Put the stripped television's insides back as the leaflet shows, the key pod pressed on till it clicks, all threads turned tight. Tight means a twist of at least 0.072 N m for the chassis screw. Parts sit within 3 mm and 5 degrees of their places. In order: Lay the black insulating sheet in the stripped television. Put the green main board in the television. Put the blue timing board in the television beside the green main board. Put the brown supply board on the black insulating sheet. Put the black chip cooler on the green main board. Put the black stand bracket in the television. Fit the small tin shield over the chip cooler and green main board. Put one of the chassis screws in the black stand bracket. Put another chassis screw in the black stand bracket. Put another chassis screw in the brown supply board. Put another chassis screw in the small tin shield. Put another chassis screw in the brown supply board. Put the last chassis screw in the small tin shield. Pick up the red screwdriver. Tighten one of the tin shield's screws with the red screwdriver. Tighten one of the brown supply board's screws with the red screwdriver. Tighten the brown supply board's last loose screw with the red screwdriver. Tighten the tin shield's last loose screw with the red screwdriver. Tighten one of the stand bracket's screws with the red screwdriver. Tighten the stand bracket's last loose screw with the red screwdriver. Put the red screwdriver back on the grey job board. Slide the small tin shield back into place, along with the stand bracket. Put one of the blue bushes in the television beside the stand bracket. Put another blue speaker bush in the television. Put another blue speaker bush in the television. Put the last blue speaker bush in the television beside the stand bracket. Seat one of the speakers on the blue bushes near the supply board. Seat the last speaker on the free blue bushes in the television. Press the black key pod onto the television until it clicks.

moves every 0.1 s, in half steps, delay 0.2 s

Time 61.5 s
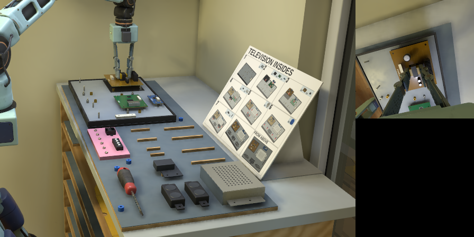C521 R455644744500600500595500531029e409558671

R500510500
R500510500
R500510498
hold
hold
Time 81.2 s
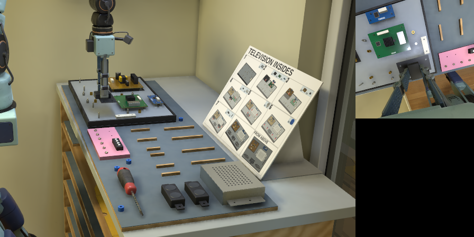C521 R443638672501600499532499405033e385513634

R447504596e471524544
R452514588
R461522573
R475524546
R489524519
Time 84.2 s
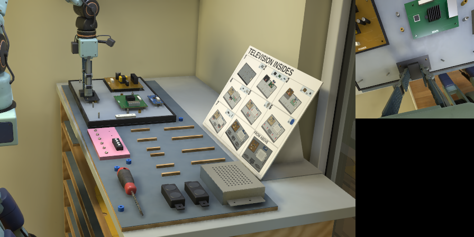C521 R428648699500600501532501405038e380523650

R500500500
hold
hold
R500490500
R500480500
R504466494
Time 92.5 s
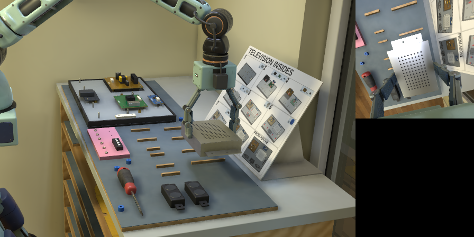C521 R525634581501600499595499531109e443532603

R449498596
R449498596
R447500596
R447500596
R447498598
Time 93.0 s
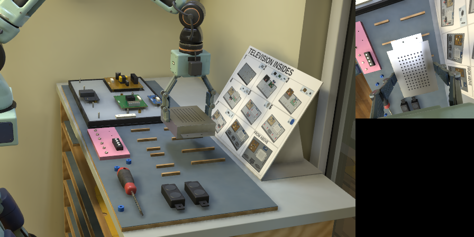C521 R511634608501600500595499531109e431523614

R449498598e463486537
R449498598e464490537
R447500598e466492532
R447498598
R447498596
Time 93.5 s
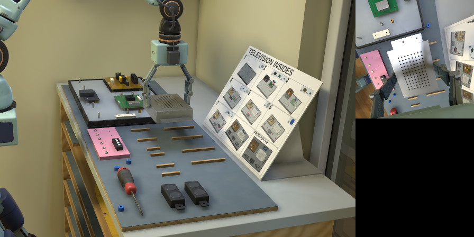C521 R495634638501600500595499531109e420519624

R447500596
R449500596
R449498598
R447500598e475508538
R447502596
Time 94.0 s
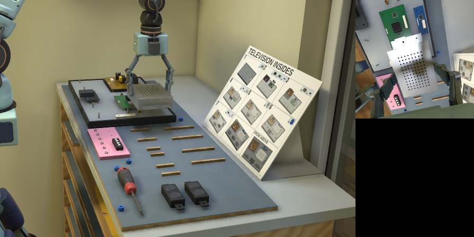C521 R482634662501600500595500531109e412519631

R451508594
R456518585
R468536558
R482546531
R495538510
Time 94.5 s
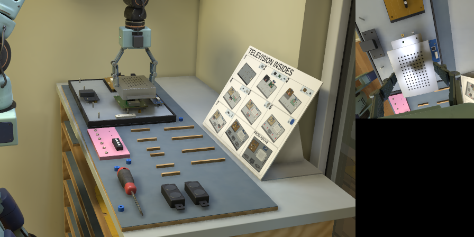C521 R468637687500600500595500532109e408523642

R500524502
R500512498
R500504498
hold
R500500500
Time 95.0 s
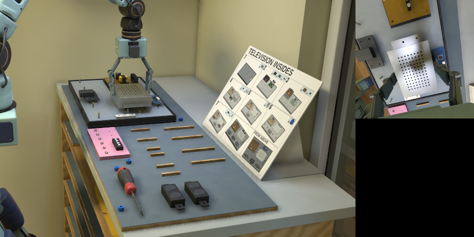C521 R467645689500600500595500531109e409526644

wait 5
R500500500
R500504500
R500508500
R500510498
R500510498
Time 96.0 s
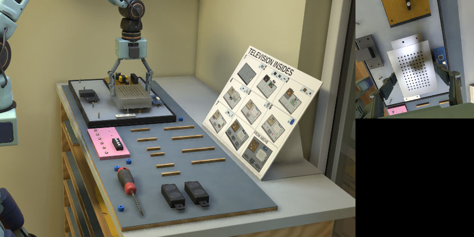C521 R467646689500600500595500532109e410526645

R500510500
R500510500
hold
R500498500
hold
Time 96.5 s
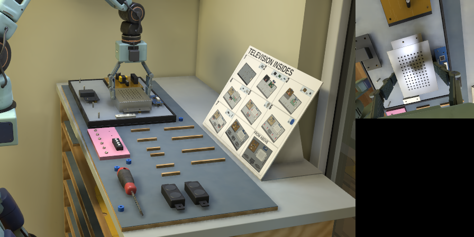C521 R467648689500600501595499532109e410527645

hold
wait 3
R500500500500500500510
R500500500500500498509
hold
hold
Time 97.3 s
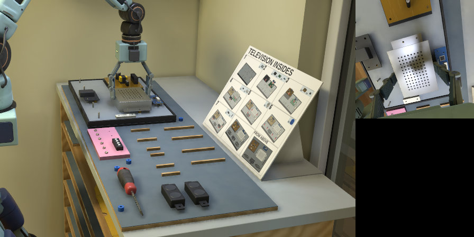C521 R467648689501600500595499531116e410527645

hold
hold
R500490498
R498478496500500500497
R495464486
R490458473500502500478
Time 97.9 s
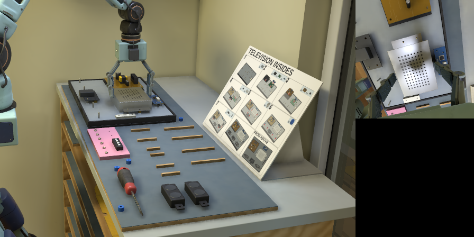C521 R467646689501600500595499531117e409526644

R478464443500506502500
R468478420500508502464
R465488406500508500500
R463496402498508500468
R461500403498508502500
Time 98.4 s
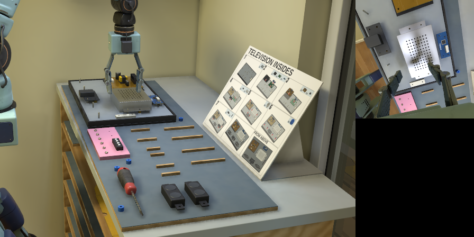C521 R460638672501600501596499526074e402515631

R461500401498508502464
R463500400498508502500
R463502402498508502474
R466514410498508502500
R468526418498508500500
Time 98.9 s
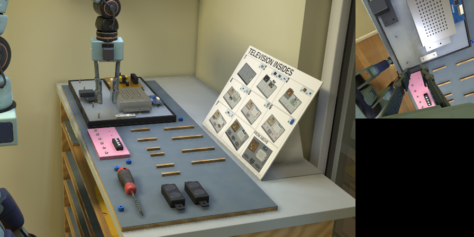C521 R450638645500600501598499519026e395507614

R478538445
R490544473
R497534490
R500518498
R500506500500502500500
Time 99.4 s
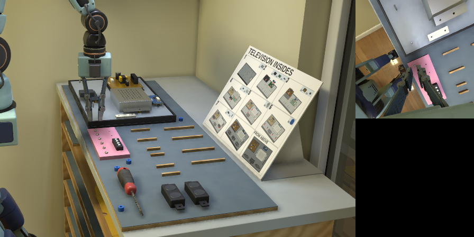C521 R445647632500600500599500516017e396507612

R500502500
R500500500
hold
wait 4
R500516500e509506519
R500532500500498500500e520512531
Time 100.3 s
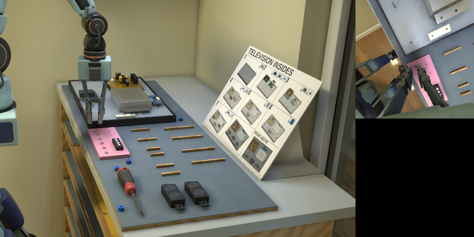C521 R445648632500600500599500515017e397507613

R500534502
R500526500
R500514498
hold
hold
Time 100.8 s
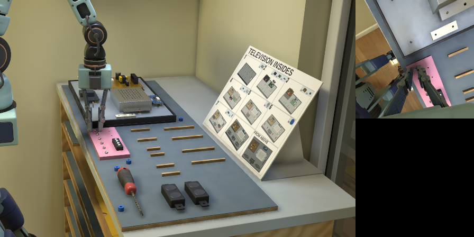C521 R445655632500600500599500516017e402510618

R500502500500500500492
hold
R500502500500500500493
hold
hold
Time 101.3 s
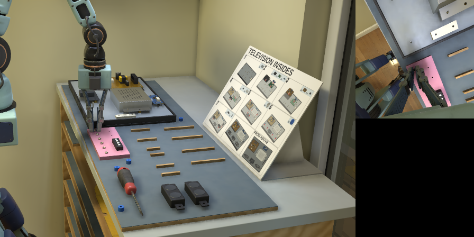C521 R445655632500600500599500516008e402510618

R500500500500502500497
hold
hold
R500490500
R500476500
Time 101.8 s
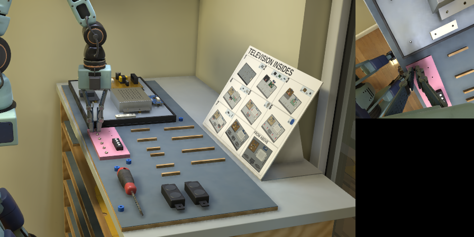C521 R445655632500600500599500515008e402510618

R500454502
R501440510
R496440532
R492450561
R488470587
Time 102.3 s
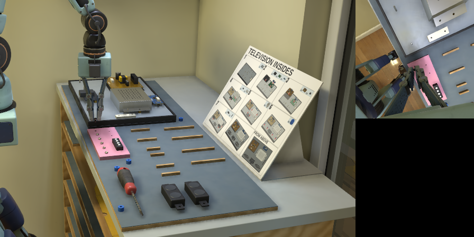C521 R445643635501600501599499515008e393506610

R485486605
R484496611
R484500611
R484502611
R484504609e501524564
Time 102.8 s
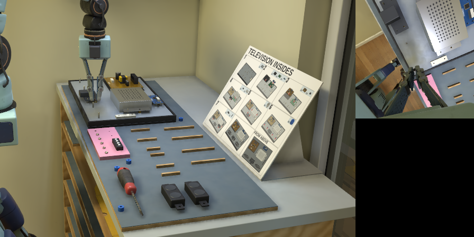C521 R441638663501600500599500515008e392508620

R485510605
R487518597
R491528567
R495536538
R499528514
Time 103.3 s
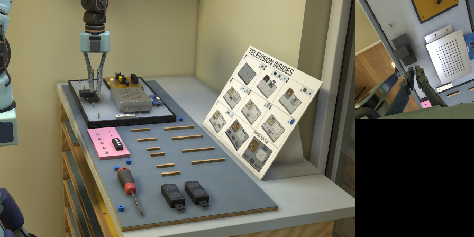C521 R437642689500600500599500515008e394516637

R500516504
R500506500
hold
hold
hold
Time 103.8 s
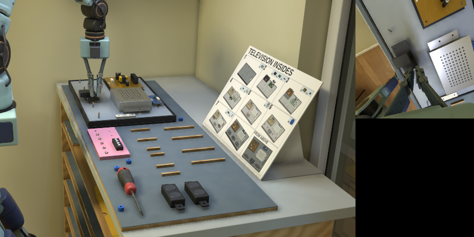C521 R437647691500600501599500515008e395518640

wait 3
R500502500
R500506500
R500510500
R500510500
R500508500
hold
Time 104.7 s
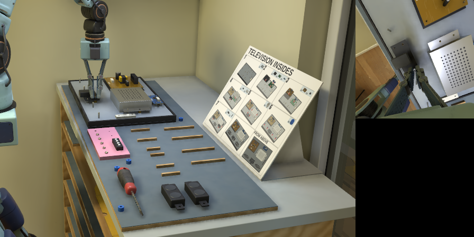C521 R437648691500600501599500515008e395519641

R500500500
hold
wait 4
R500500500500500500509
hold
hold
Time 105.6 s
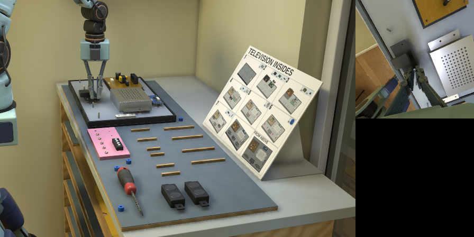C521 R437649691500600501599500515008e395519641

hold
hold
hold
R500490500
R500478498
R501464492
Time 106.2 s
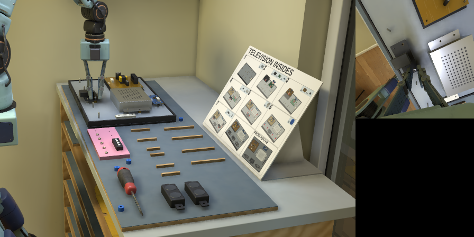C521 R437648691500600501599500515017e395518641

R503458482
R507462455
R513474427
R516486409
R517494403498500500500
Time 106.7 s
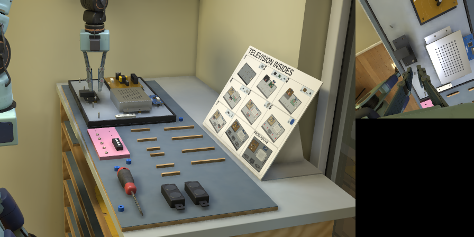C521 R438638681500600501599499515017e393512630

R517498399
R515500399
R517500401
R517500401
R517502401
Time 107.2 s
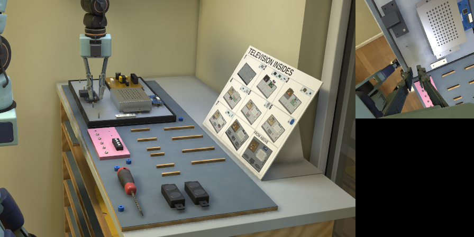C521 R443638654501600501599499515017e392507615

R515506403
R516518409
R514530419
R508540445
R504542472e526510530
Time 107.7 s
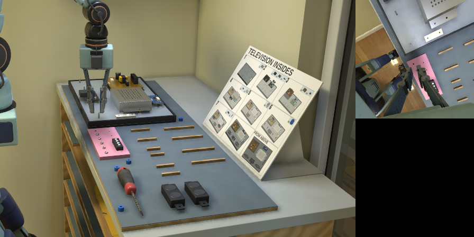C521 R447641628500600501599499515017e393505607

R501530490
R500516498
hold
hold
hold
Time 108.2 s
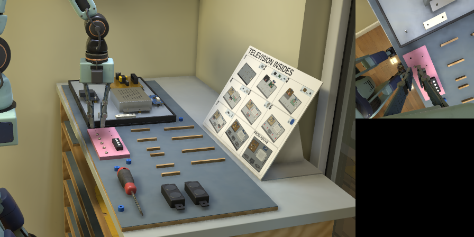C521 R448648624500600500599500515017e398507612

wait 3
R500516500
R500532500
R502536500
R502528498
R500514498
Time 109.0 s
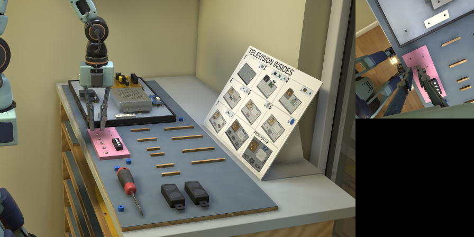C521 R448653624500600500599500515017e402509615

hold
R500504500500500500492
hold
hold
hold
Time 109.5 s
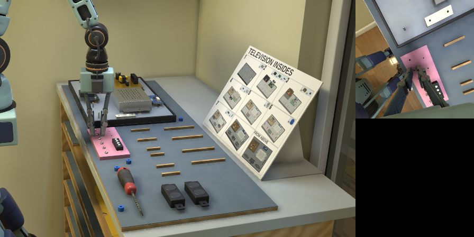C521 R448655624501600500599499515015e404510616

R498502500500500500497
hold
hold
hold
hold
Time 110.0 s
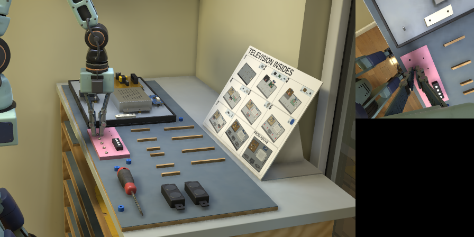C521 R448655624501600500599499515008e404510616

hold
R500492500
R498478500
R498456504
R499438512
R495430536
R488434563
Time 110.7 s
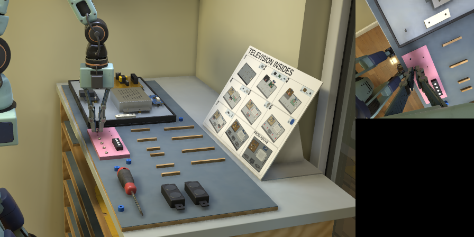C521 R448646625501600500599499515008e396507610

R482456585
R479478602
R478494608
R478500610
R478500608
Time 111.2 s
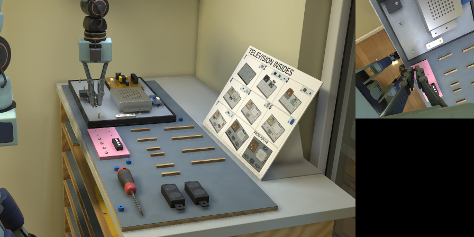C521 R444636646501600500599499515008e391506611

R478500608e500516558
R478500608
R480502608
R480500610
R480502608
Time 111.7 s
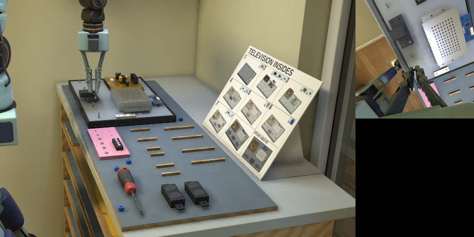C521 R437636675500600500599500515008e391511628

R477504606
R477510604
R482522587e496536558
R488536563
R494540534504502500500
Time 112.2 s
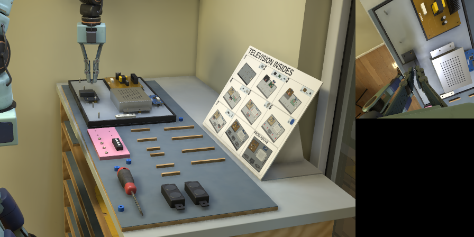C521 R431638704500600499599500515008e392520645

R499538510
R500526498502500500500
hold
R500502500
hold
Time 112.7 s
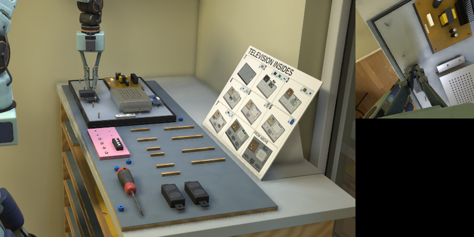C521 R430646711500600500599500514008e393525650

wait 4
R502502500
hold
R500504500500498500500
R500508500
R500512500
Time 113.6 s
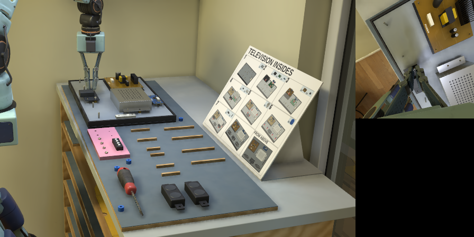C521 R430647711500600501599500515008e393525650

R500510500
hold
R500500500
hold
hold
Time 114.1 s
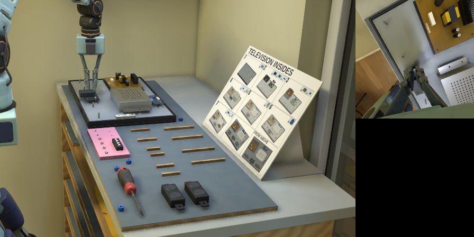C521 R430648711500600501599500515008e393525651

hold
hold
hold
R500500500500500500509
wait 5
R502490500
R502478498
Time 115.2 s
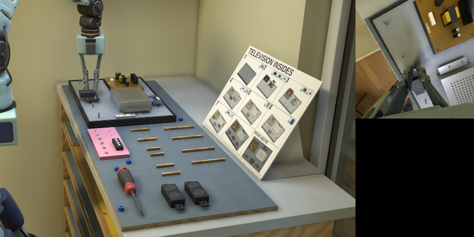C521 R430648711500600501599500515017e393525651

R503462492
R504454478500502500500
R510462447
R516474419500504500500
R521486402500506500500
